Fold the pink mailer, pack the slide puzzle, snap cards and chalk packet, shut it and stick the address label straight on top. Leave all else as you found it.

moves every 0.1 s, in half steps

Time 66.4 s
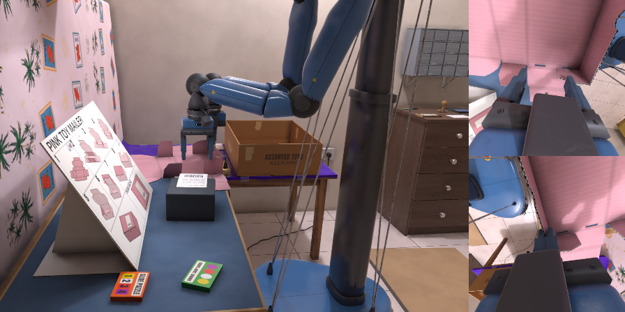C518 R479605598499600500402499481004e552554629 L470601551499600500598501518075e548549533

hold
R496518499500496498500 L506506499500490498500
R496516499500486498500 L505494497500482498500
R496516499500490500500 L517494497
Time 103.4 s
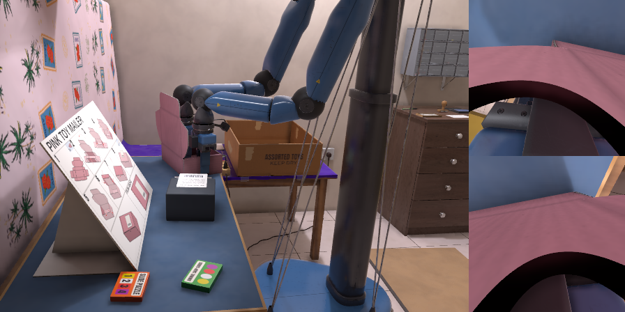C518 R455615587500600500452500588044e528548619 L475613552501600497452503588014e551550533

hold
L496502497496500497500
hold
L494496501
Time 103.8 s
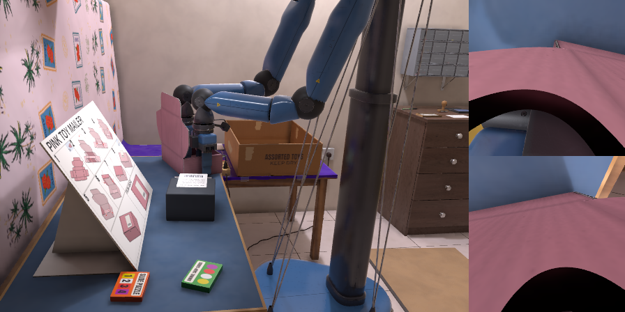C518 R455615587500600500452500588044e528547619 L476613551502600495452505588030e551550533

L491464502506500501500
L491432504509500504500
L493430505
L492444509502500500500
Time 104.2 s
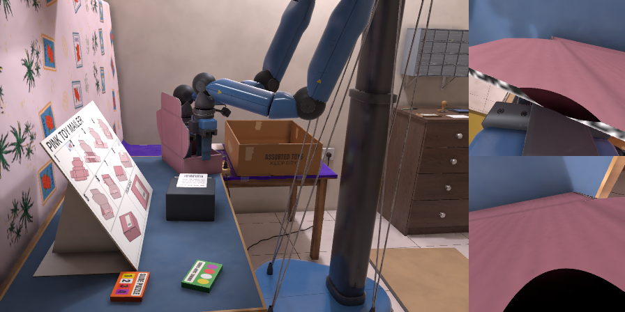C518 R455615587500600500452500588044e528547619 L475599552499600500452500588030e551550533

L486474517
L481502523
L485524515
L491532504
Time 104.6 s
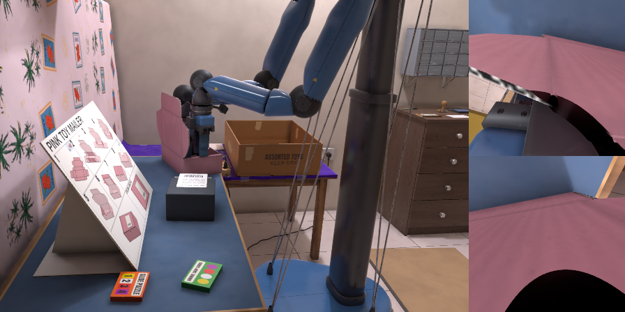C518 R455615587500600500452500588044e528547619 L473599556500600500452500588030e549549534

L496524499
hold
hold
hold
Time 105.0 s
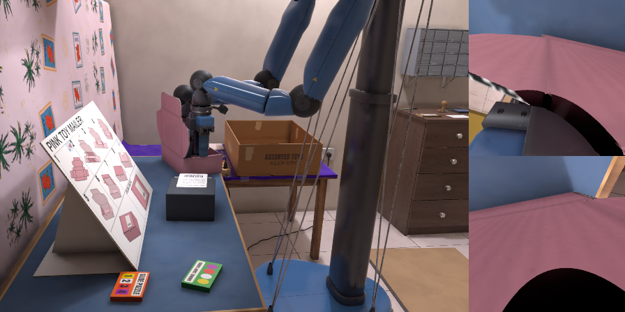C518 R455615587499600500452500588044e528547619 L473599556500600499452500588030e548549534

hold
R502500500 L497494497
R502468500 L498470491502500500500
R498438500 L510460463499500512500
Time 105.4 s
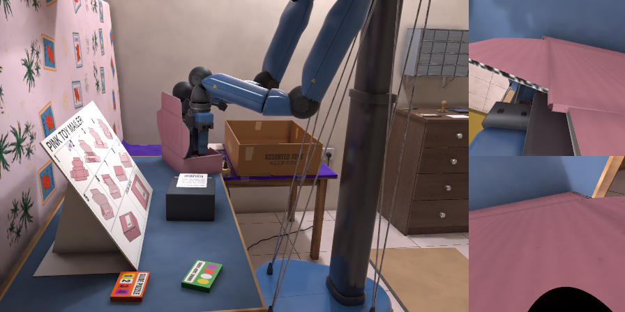C518 R455610587500600500452500588044e529548619 L472595554498600500452500588030e549549534

R502424500 L527466432495502522500
R506422501 L526472414495502522500
R512430502 L513476409496500518500
R540458513 L499480408497500514500
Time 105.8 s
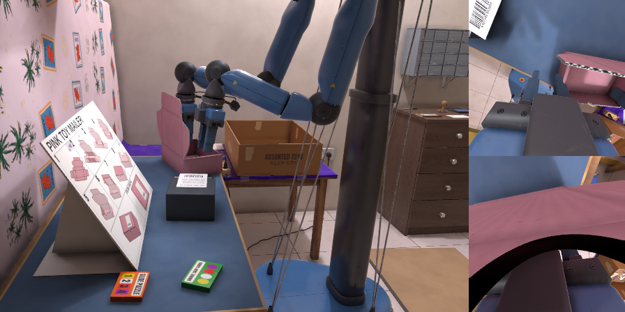C518 R457596588499600500452500588044e529548619 L477589538485599497453496588030e561553528

R572488526 L489482408498500510500
R591500534 L487480409498500508500
R597498535500500500500 L488478410498498508500
R599496535 L490478410498498508500
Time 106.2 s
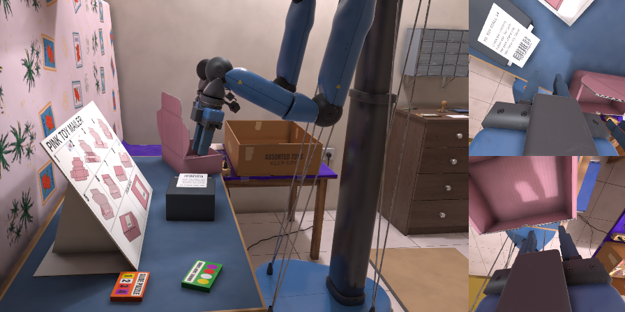C518 R477593595499600500452500588044e546553626 L474584515477597496454493588030e563553525

R599494533 L489478416498498508500
R595494532 L493488447
R586496530 L495498483500500502500
R553498519
